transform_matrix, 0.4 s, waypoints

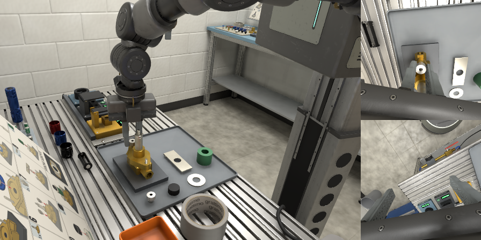R 412 -330 1129, 0 0 -100, 0 100 0, 110. L 582 58 937, 0 0 -100, -100 1 0, 19. Base. Camera 656 652 1325, -28 -83 -48, -96 29 6
right matrix: -1.000 0.001 0.000 0.412 0.001 1.000 0.000 -0.330 0.000 0.000 -1.000 1.129; gripper: 0.110
left matrix: -0.012 -1.000 0.000 0.582 -1.000 0.012 0.001 0.058 -0.001 0.000 -1.000 0.937; gripper: 0.019
base: 0.000 0.000 0.000

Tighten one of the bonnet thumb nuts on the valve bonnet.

left matrix: -0.023 -1.000 0.000 0.583 -1.000 0.023 0.001 0.060 -0.001 0.000 -1.000 0.938; gripper: 0.034
